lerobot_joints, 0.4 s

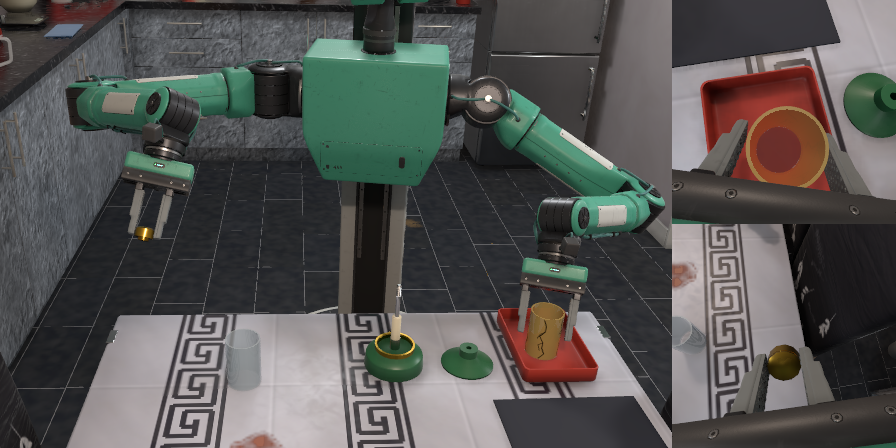R joints 92 58 -79 108 -117 81 -145, 673 -332 236, 61 -8 -79, 17 -96 23, 30. L joints 24 60 -25 120 -130 74 29, 584 356 53, 57 -11 -81, -18 -98 0, 70. Torso joints 511. Base. Camera 1687 105 779, -89 -10 -44, -13 99 2
{"right_j1.pos": 91.7, "right_j2.pos": 58.3, "right_j3.pos": -78.6, "right_j4.pos": 108.0, "right_j5.pos": -117.0, "right_j6.pos": 81.1, "right_j7.pos": -145.0, "right_grip.pos": 28, "left_j1.pos": 24.4, "left_j2.pos": 59.7, "left_j3.pos": -24.5, "left_j4.pos": 119.7, "left_j5.pos": -129.9, "left_j6.pos": 74.1, "left_j7.pos": 28.9, "left_grip.pos": 64, "t1.pos": 510.6, "forward.pos": 0.0, "left.pos": 0.0, "turn_left.pos": 0.0}

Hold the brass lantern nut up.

{"right_j1.pos": 91.7, "right_j2.pos": 58.3, "right_j3.pos": -78.6, "right_j4.pos": 108.0, "right_j5.pos": -117.0, "right_j6.pos": 81.1, "right_j7.pos": -145.0, "right_grip.pos": 0, "left_j1.pos": 24.3, "left_j2.pos": 60.3, "left_j3.pos": -24.0, "left_j4.pos": 120.5, "left_j5.pos": -129.3, "left_j6.pos": 74.4, "left_j7.pos": 29.2, "left_grip.pos": 77, "t1.pos": 510.7, "forward.pos": 0.0, "left.pos": 0.0, "turn_left.pos": 0.0}
